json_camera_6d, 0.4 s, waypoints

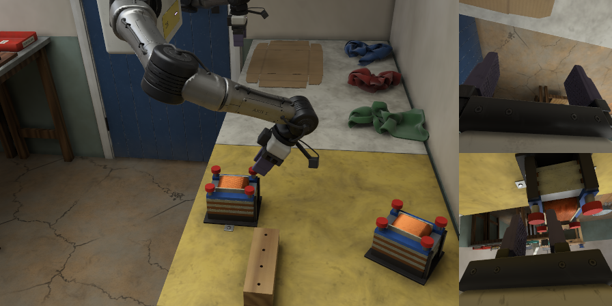R 82 30 1188, -49 68 54, -16 54 -82, 31. L 43 -460 1860, 4 84 54, -13 54 -83, 94. Base. Camera 793, -4 -84 -54
{"right": {"position": [0.082, 0.030, 1.188], "rotation": [0.857, 0.490, 0.160, -0.158, 0.545, -0.824], "gripper": 0.031}, "left": {"position": [0.043, -0.460, 1.860], "rotation": [0.990, 0.036, -0.134, -0.132, 0.538, -0.833], "gripper": 0.094}, "base": [0.000, 0.000, 0.000]}

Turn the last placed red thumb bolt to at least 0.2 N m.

{"right": {"position": [0.075, 0.021, 1.184], "rotation": [0.962, 0.224, 0.157, 0.003, 0.564, -0.826], "gripper": 0.036}, "left": {"position": [0.043, -0.460, 1.859], "rotation": [0.990, 0.036, -0.134, -0.132, 0.538, -0.833], "gripper": 0.094}, "base": [0.000, 0.000, 0.000]}
